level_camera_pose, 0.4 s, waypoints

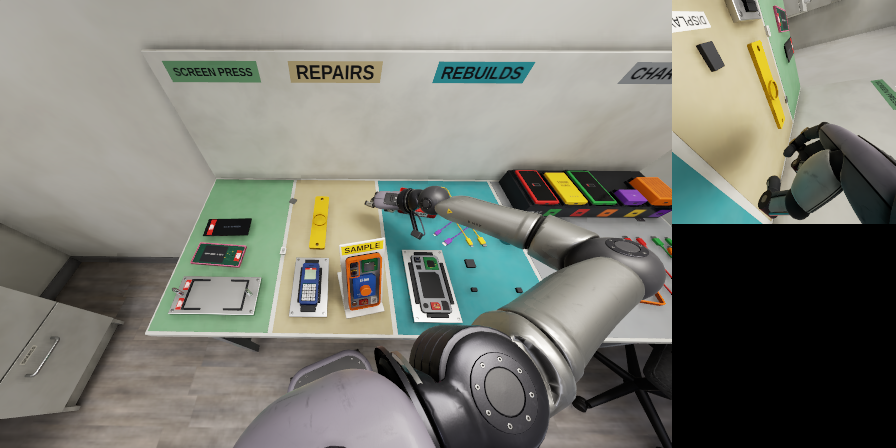R 135 554 452, -1 87 49, -97 -13 22, 17, tips 14 19 91, 14 60 92, 5 37 63, -8 34 55. Base. Head -21 55. Camera 625, 0 82 57, 100 0 0
R534639363499587549403487522017t500500500i500500500m500500500r500500500 B500500500 E500500

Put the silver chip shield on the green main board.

R534639363500587549403487521016t499500500m500500499 B516493573
